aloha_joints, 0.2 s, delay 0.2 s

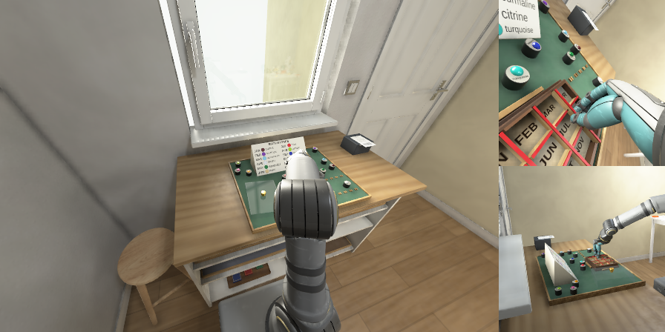R joints -17 16 -46 108 -33 44 78, 421 -268 51, -1 -6 -100, 11 -99 6, 0, tips 13 34 105, 18 45 105, 3 44 106. Torso joints 385. Base. Camera 22 134 569, 75 -22 -63, -28 -96 0
[-0.295, 0.275, -0.808, 1.883, -0.582, 0.764, 1.367, 0.00, 0.013, 0.034, 0.105, 0.018, 0.045, 0.105, 0.003, 0.044, 0.106, 0.385, 0.000, 0.000, 0.000]

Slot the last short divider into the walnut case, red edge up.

[-0.294, 0.289, -0.808, 1.892, -0.581, 0.747, 1.378, 0.00, 0.013, 0.045, 0.101, 0.017, 0.037, 0.101, 0.004, 0.038, 0.103, 0.385, 0.000, 0.000, 0.000]
